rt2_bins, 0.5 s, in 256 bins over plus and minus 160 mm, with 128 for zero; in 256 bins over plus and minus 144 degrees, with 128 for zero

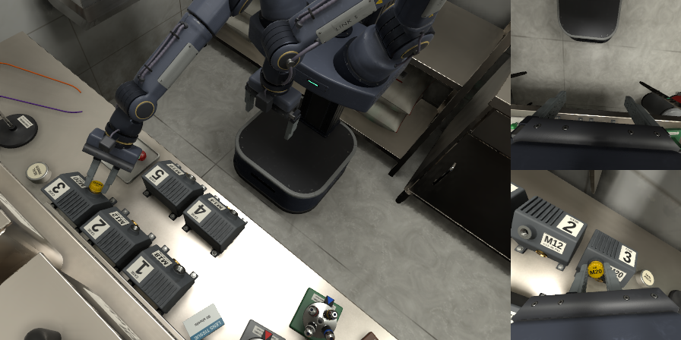R 801 -123 77, 71 1 -70, 39 -84 38, 29. L 437 86 164, 0 0 -100, 0 100 0, 110. Camera 893 351 840, -42 -26 -87, -64 77 8

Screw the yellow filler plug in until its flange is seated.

0 128 128 128 145 131 111 255 128 128 128 128 128 128 0
